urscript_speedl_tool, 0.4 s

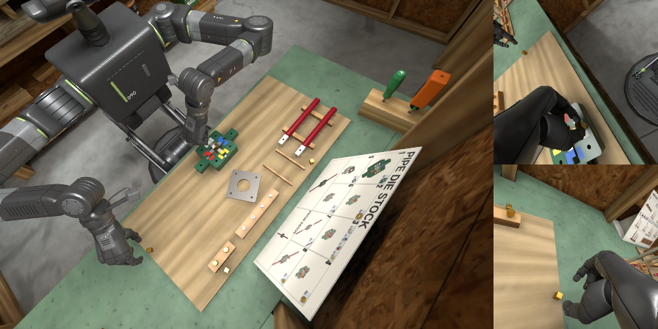R -373 655 46, 0 100 0, 27 0 -96, 22, tips 15 22 125, 15 73 126, 6 44 74, -10 41 66, -22 39 60. L -217 664 404, 18 96 22, 61 -28 74, 0, tips 15 -36 124, 16 -58 125, 7 -45 63, -10 -43 56, -22 -42 51. Base. Camera 742, -9 91 40, 99 10 0

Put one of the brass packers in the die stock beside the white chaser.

speedl(in_tool([0.000, 0.000, 0.000, 0.00, 0.00, 0.00]), a=5) # right
rq_move(198) # right
set_thumb([0.000, 0.000, 0.000]) # right
set_index([0.000, 0.000, 0.000]) # right
set_middle([0.000, 0.000, 0.000]) # right
set_ring([0.000, 0.000, 0.000]) # right
set_little([0.000, 0.000, 0.000]) # right
speedl(in_tool([-0.008, -0.005, 0.016, 0.04, 0.00, -0.02]), a=5) # left
rq_move(255) # left
set_thumb([0.002, 0.000, -0.001]) # left
set_index([-0.002, -0.002, 0.002]) # left
set_middle([0.000, 0.000, 0.000]) # left
set_ring([0.000, 0.000, 0.000]) # left
set_little([0.000, 0.000, 0.000]) # left
set_base([0.000, 0.000, 0.000])
